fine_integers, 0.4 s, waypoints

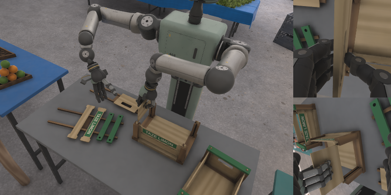R 441 -263 1062, 23 68 -70, -12 -69 -71, 126, tips 0 -76 145, 23 74 147, 0 74 147, -23 74 147. L 347 -90 1004, -4 -15 -99, 2 99 -15, 0, tips 0 10 144, 23 -7 147, 0 -7 147, -23 -7 146. Base. Camera 1062 263 1827, -65 -32 -69, -49 87 6
44067,-26267,106183,-23366,2576,-2160,12610,0,-7568,14471,2303,7421,14662,0,7401,14658,-2303,7389,14657,34699,-9037,100414,-329,-30947,2355,0,0,1030,14434,2303,-741,14666,0,-702,14691,-2303,-678,14616,0,0,0

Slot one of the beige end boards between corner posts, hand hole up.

44025,-26284,106204,-23366,2577,-2159,12610,0,-7542,14449,2303,7385,14682,0,7357,14678,-2303,7380,14664,34873,-8939,99814,-296,-30662,2287,0,0,-1437,12936,2303,820,13894,0,970,13897,-2303,793,13852,19,68,5
